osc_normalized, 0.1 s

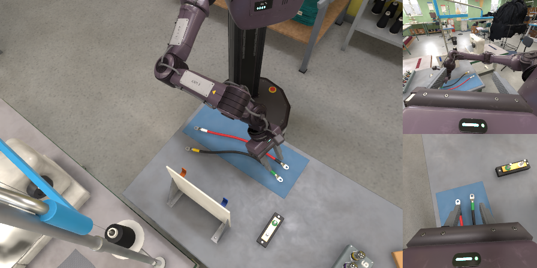R 633 -150 71, 46 26 -85, 48 -88 0, 45. L 319 9 425, 28 -91 -29, -96 -26 -11, 110. Base. Camera 947 -381 965, -47 3 -88, 23 97 -9

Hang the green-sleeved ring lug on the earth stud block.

[0.018, 0.000, -0.053, 0.000, 0.001, -0.005, 0.56, 0.000, 0.000, 0.000, 0.000, 0.000, 0.000, -1.00, 0.000, 0.000, 0.000]
